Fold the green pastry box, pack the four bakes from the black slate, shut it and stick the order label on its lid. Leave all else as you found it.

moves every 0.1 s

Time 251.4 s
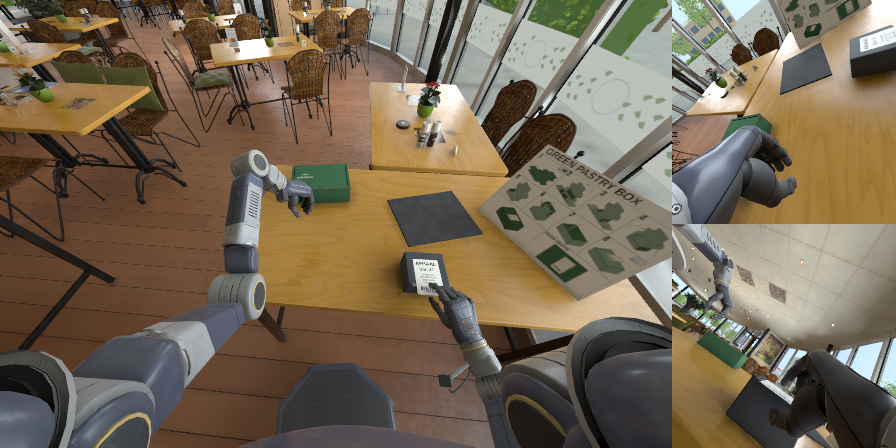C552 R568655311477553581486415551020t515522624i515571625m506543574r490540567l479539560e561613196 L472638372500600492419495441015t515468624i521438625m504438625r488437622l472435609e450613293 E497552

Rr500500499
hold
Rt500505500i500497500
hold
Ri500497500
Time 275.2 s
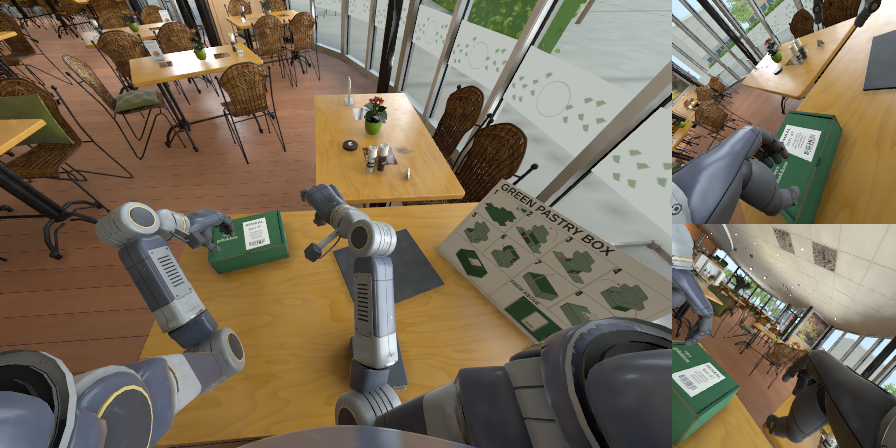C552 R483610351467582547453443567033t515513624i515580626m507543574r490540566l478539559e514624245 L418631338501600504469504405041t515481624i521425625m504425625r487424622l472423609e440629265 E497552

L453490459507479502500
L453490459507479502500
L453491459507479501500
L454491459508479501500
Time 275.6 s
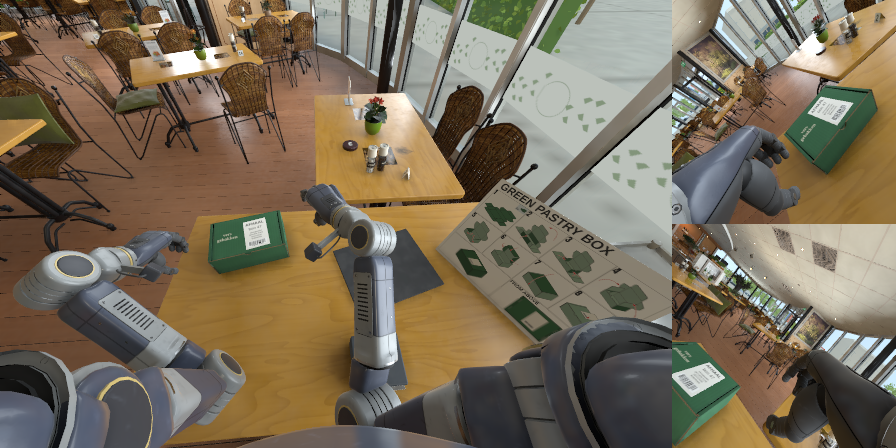C552 R483610351467582547453443567033t515513624i515580626m507543574r490540566l478539559e514624245 L396626320496599515501515401042t515481624i521425625m504425625r487424622l472423609e441632256 E497552

L454490458508479502500
L454490458507478502500
L454491459507478502500
L454491460508479502500
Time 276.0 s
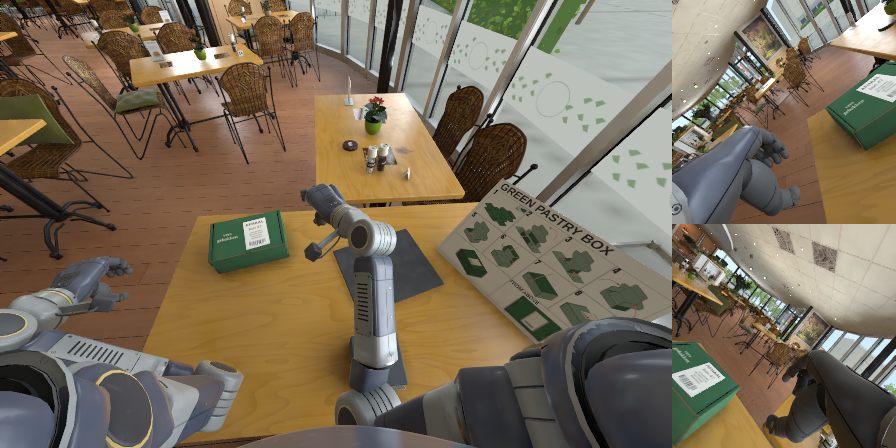C551 R483610351467582547453443567033t515513624i515580626m507543574r490540566l478539559e514624245 L375622302487596525533527410042t515481624i521425625m504425625r487424622l472423609e441632254 E497552

L458491463507481502500
L463492467506483502500
L472494475505487501500e492497508
L482495483503491501500e494498508
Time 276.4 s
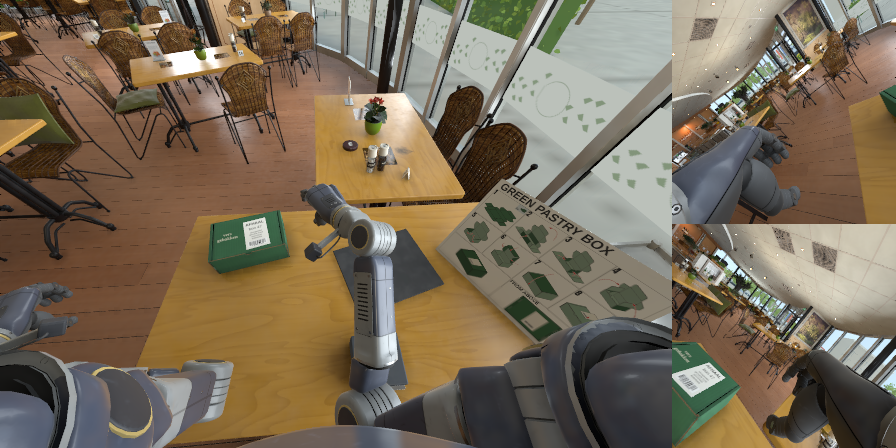C551 R483610351467582547453443567033t515513624i515580626m507543574r490540566l478539559e514624245 L358619288479593530554537424042t515481624i521425625m504425625r487424622l472423609e437632256 E497552

L492497492
hold
hold
hold
Rt500499500i500502500
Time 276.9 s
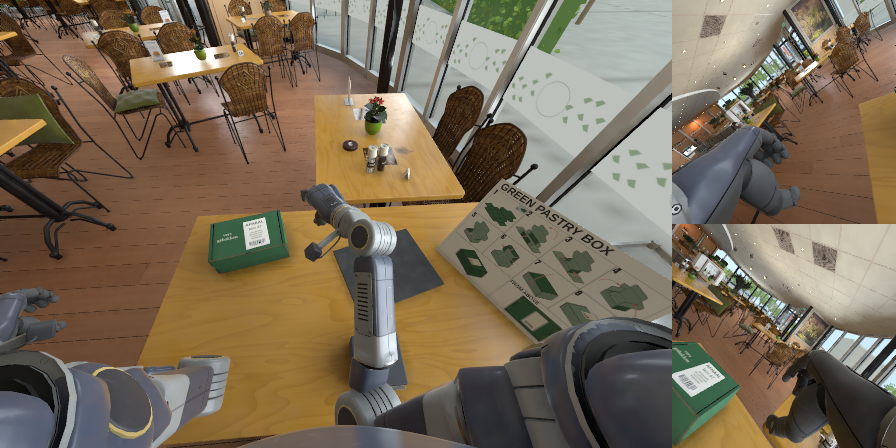C551 R483610351467582547453443567033t515513624i515580626m507543574r490540566l478539559e514623245 L355618286477593530556538427042t515481624i521425625m504425625r487424622l472423609e436631257 E497552

Rt500494501i501508501m499501511r500499505l501499501
Rt500485501i503515501m498514535r499502527l502497513
Rt500479499i505521499m498537546r496528551l499509538
Rt500481498m498557536r497560548l493541546
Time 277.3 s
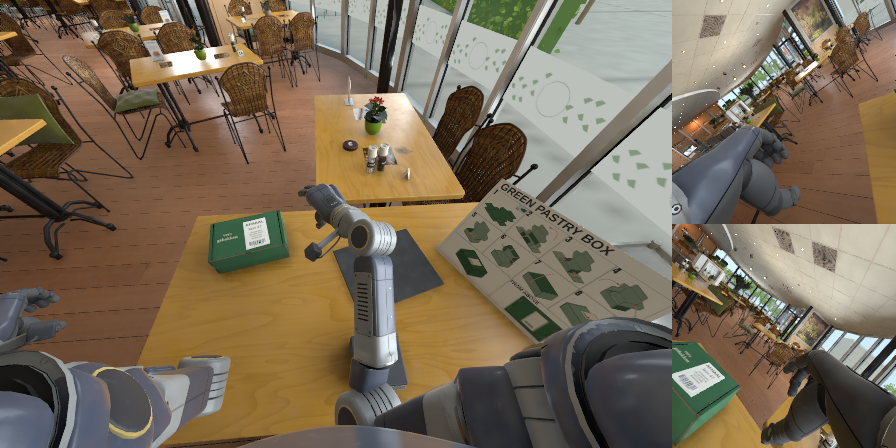C551 R483610351467582547453443567073t515495625i519600626m504567618r488553609l479540589e514623245 L355618286477593530556538426042t515481624i521425625m504425625r487424622l472423609e436631257 E497552

Ri503510498m500542516r499558526l491565527
Rm500524502r501539504l492552505
Rm500512499r501516498l500523495
Rl501509495
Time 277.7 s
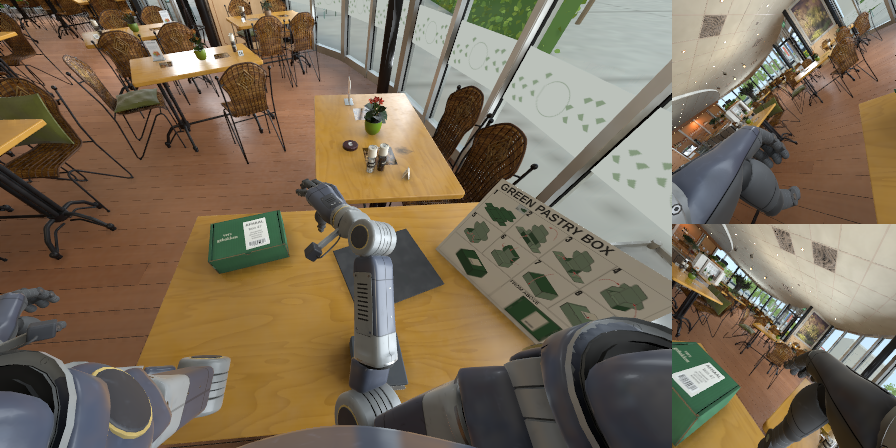C551 R483610351467582547453443567096t515488623i521604625m504602626r488604623l471600605e514623245 L355618286477593530556538426042t515481624i521425625m504425625r487424622l472423609e436631257 E497552

Rm500504500
R502502498499500500500l500504498
R505506496498501500500e506503499
R509511494496501500500e513507498
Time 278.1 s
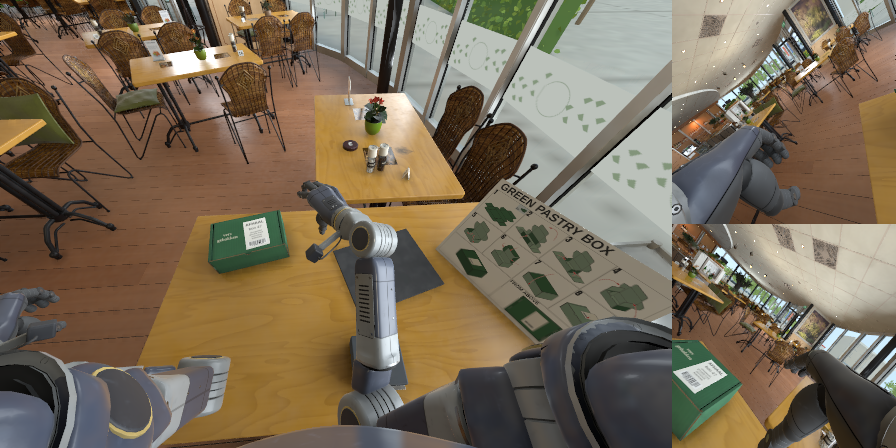C552 R485612350468583545454444569096t515488623i521604625m504607625r488606622l472604602e516624245 L355618286477593530556538426042t515481624i521425625m504425625r487424622l472423609e436631257 E497552

R513516493494502501500e518509497
R518521492492503501500e523510496
R522523490491504500500e528512495
R526524489491505500500e533512495
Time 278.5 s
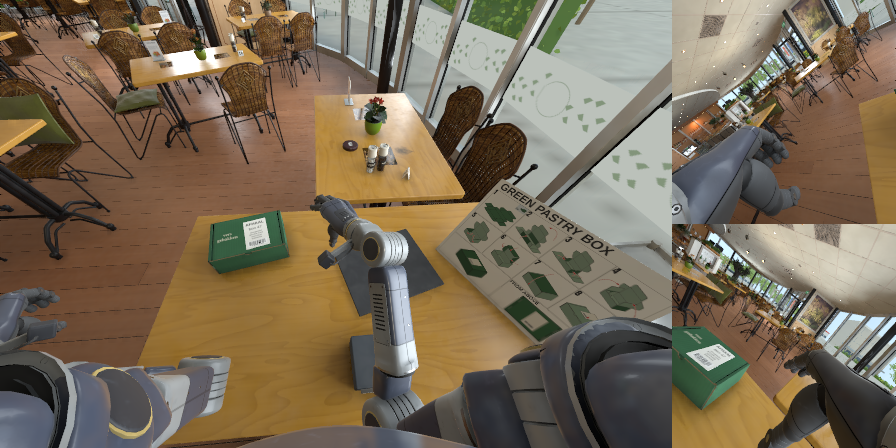C551 R493622346469588536458453578096t515488623i521604625m504606625r488606622l472604602e526629243 L355619286477593530556538426042t515481624i521425625m504425625r487424622l472423609e436631257 E497552

R530524489490506500500e538511496
R534522490490507500500e542509498
R536518492491508500500e544507499
R538514493491509500500e545504501
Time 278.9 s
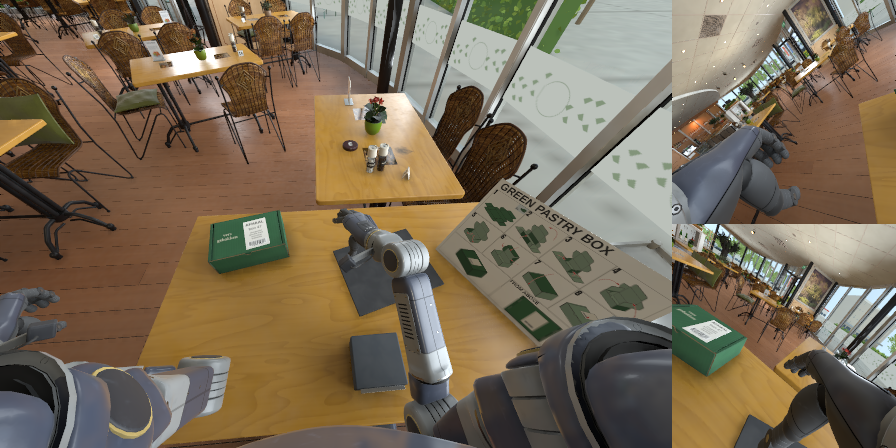C551 R508632342473592527468465588096t515488623i521604625m504606625r488606622l472604602e545633241 L355619286477593530556538426042t515481624i521425625m504425625r487424622l472423609e436631257 E497552

R539509494492509500500
R538504496494509500500e546498504
R536500498495510500500e544495506
R533495500497509500500e541493508
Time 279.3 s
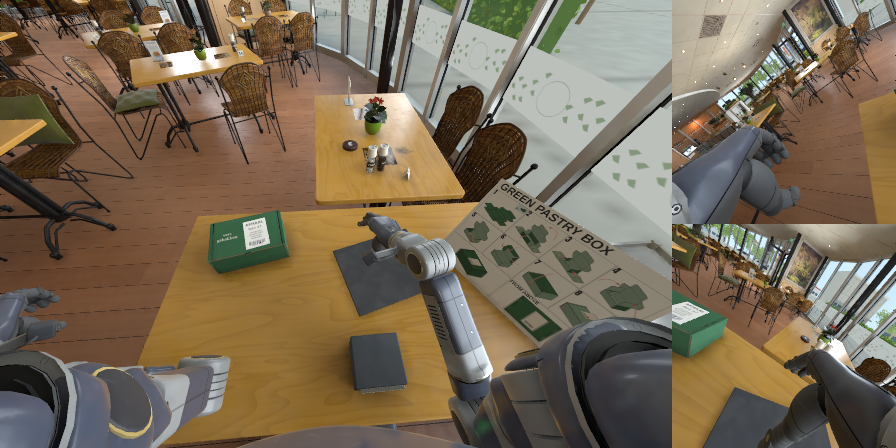C551 R524633341476595522482473595096t515488623i521604625m504606625r488606622l472604602e566632243 L355618286477593530556538426042t515481624i521425625m504425625r487424622l472423609e435631257 E497552

R529492501498508500500e538491509
R525490502499508500500e533489509
R520490502499506500500e528489509
R516491501500505500500e523490508
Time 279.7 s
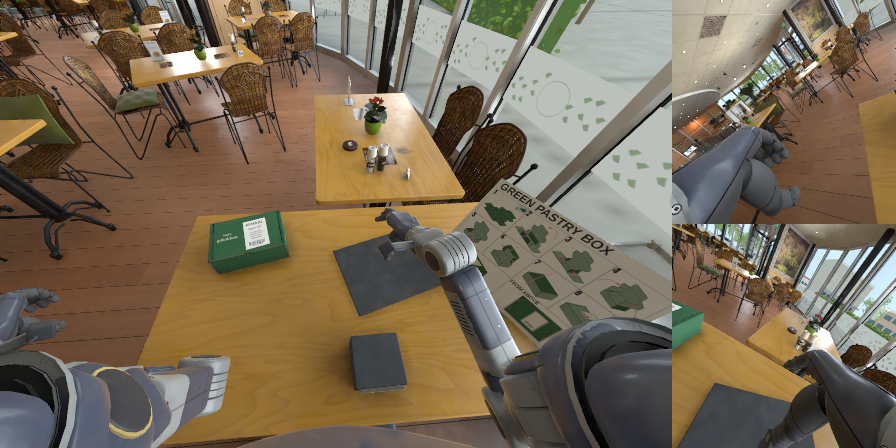C551 R534629342479595523492475597096t515488623i521604625m504606625r488606622l472604602e581628247 L355618286477593530556538426042t515481624i521425625m504425625r487424622l472423609e435631257 E497552

R511492501500504500500e517492506
R507494500500502500500e511494505
R504496500e506497503
Re502499501
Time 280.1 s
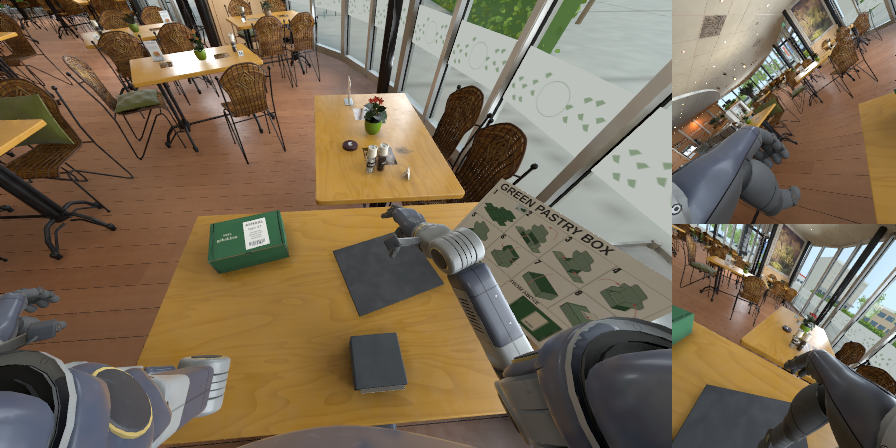C551 R537627343479595523495475597096t515488623i521604625m504606625r488606622l472604602e586625249 L355618286477593530556538426042t515481624i521425625m504425625r487424622l472423609e435631257 E497552

R500500499
hold
R500500499500501500500
R505497499t500511502i500493501m500493500r500494500l500495503
